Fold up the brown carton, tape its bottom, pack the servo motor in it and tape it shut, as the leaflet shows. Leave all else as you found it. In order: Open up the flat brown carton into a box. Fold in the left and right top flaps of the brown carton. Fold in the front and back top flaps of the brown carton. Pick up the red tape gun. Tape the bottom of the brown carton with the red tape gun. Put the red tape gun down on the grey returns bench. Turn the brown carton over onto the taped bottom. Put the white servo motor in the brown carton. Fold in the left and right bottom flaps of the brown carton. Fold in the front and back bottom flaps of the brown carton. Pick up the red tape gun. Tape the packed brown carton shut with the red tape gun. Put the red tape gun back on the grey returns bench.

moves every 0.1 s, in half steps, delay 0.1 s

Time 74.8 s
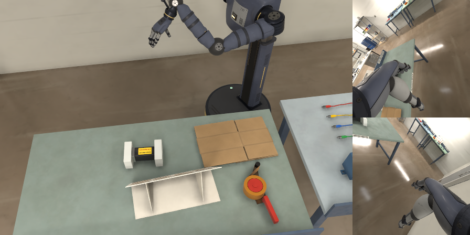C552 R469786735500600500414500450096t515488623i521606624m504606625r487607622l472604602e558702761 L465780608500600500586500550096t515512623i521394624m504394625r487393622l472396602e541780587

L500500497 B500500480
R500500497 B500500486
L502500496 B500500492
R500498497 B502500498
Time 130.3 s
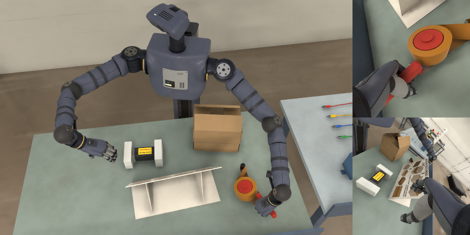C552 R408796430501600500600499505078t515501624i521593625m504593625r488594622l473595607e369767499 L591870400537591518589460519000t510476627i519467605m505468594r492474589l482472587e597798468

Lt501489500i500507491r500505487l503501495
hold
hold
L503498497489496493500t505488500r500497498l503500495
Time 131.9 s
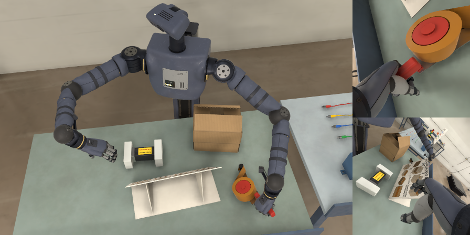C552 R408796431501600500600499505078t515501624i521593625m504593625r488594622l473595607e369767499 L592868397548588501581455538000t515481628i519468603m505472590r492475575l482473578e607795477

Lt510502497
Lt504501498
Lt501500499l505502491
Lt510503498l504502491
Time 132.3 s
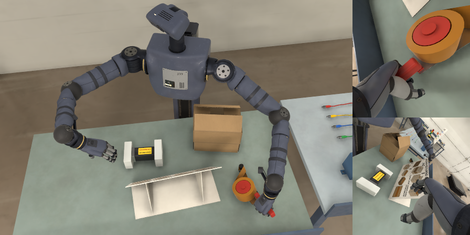C552 R408796430502600500600498505078t515501624i521593625m504593625r488594622l473595607e369767499 L592869397549587501580455539000t531486626i519473597m505473588r492475575l482473577e607795477

hold
Lt509502498
Lt509501498
Lt509500498
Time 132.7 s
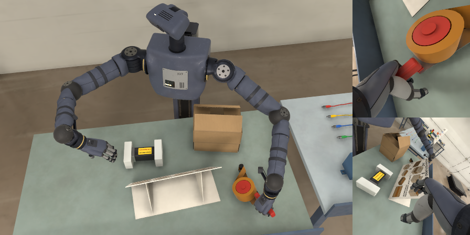C552 R408796430502600500600498505078t515501624i521593625m504593625r488594622l473595607e369767499 L592869397549587501580455539001t541489623i519473597m505473588r492475575l482473577e607795477

Lt509500498
Lt509500498
Lt509499497
Lt509499497
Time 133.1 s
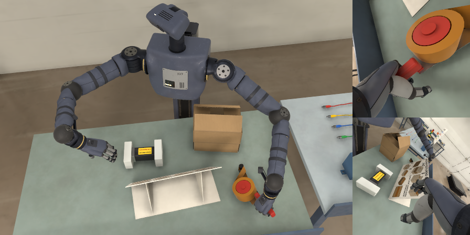C552 R408796430502600500600498505078t515501624i521593625m504593625r488594622l473595607e369767499 L592869397549587501580455539001t554489621i519473597m505473588r492475575l482473577e607795477

Lt509499496
L503500500t509499496
Lt509499496
Lt508499496
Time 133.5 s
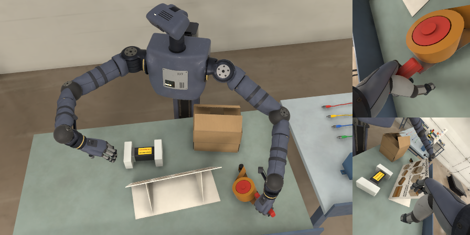C552 R408796430502600500600498505078t515501624i521593625m504593625r488594622l473595607e369767499 L592869397549587501580455539000t564488616i519473597m505473588r492475575l482473577e607795477

Lt508498495
Lt508498495
Lt507499496i500497499m500500494r499498496l502499496
Li500497498
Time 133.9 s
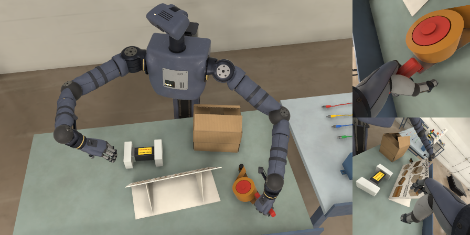C552 R408796430502600500600498505078t515501624i521593625m504593625r488594622l473595607e369767499 L593869397549587501580455539000t576485610i519473596m505473588r492475575l482473577e607795477

Li500498498m500499495r499498496
Li500500495m500498495r499498495
Li500500495m500498495
L500500500i500500495m500498495
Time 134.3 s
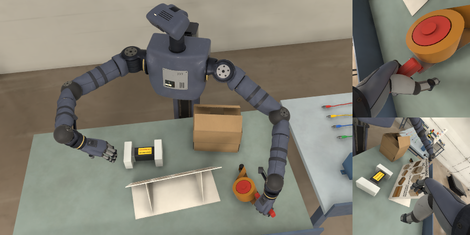C552 R408796430501600500600499505078t515501624i521593625m504593625r488594622l473595607e369767499 L593869397549587501580455539000t579485608i519471593m505472581r492473573l482472578e607795477

Li500500495m500498495l502500496
Li500499495m500498495
Li500499495m500498495
hold
Lt506498496i500499495m500497496
Li500499495
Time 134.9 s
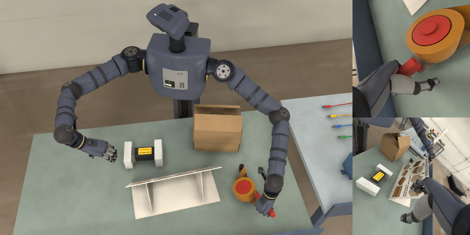C552 R408796430501600500600499505078t515501624i521593625m504593625r488594622l473595607e369767499 L593869397549587501580454539001t579485608i519470583m505469575r491473572l482471577e607796477

Ll502500496
Li501498496m500498496
Li501498496
L497498500i501498496l502500496
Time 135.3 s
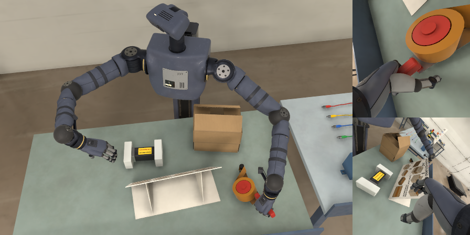C552 R408796430501600500600499505078t515501624i521593625m504593625r488594622l473595607e369767499 L593869397550587501580454539000t585484604i519468577m505469575r491472572l482471577e607796477

hold
hold
Lt495501503
hold
Lt495513502
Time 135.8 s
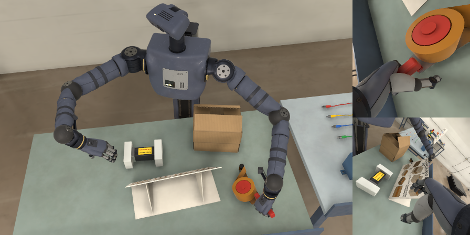C552 R408796430501600500600499505078t515501624i521593625m504593625r488594622l473595607e369767499 L592869397550587501580454538001t582484606i520467576m505469575r491472572l482470577e606796477

Lt486503508
Lt484485509
Lt484468506
Lt489466500
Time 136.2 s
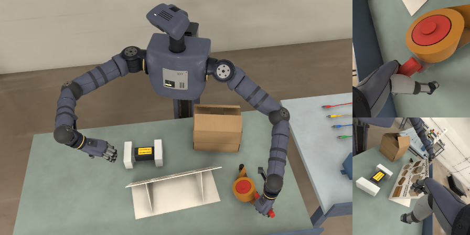C552 R408796430501600500600499505078t515501624i521593625m504593625r488594622l473595607e369767499 L592869397550587501580454538003t569486614i520467576m505469575r491472572l482470577e606796477

Lt489464491
Lt488465487
Lt486468485
Lt486472484
